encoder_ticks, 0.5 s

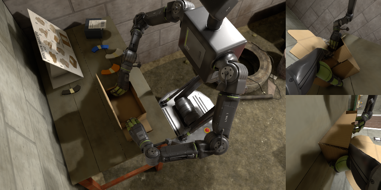R joints 35 44 -56 114 32 -44 -42, 505 -110 828, 76 -11 -65, 5 99 -10, 5, tips 18 38 124, 20 58 124, 4 57 125, -13 57 121, -27 56 109. L joints 37 41 -37 76 118 -73 -81, 481 161 842, 2 -52 -86, -5 85 -52, 93, tips 15 8 124, 21 -100 125, 4 -100 125, -13 -101 122, -28 -99 105. Torso joints 395. Base. Camera 613 589 1995, -18 -45 -87, -91 41 -2
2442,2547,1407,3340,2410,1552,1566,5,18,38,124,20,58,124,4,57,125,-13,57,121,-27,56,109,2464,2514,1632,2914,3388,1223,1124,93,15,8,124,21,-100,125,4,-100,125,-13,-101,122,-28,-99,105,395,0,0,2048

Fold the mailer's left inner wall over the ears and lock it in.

2431,2546,1407,3335,2393,1561,1568,0,22,54,118,20,55,123,4,52,123,-12,54,120,-27,56,109,2428,2489,1712,2896,3501,1187,1082,81,15,4,124,21,-99,126,4,-100,125,-13,-101,122,-27,-100,105,394,0,0,2048
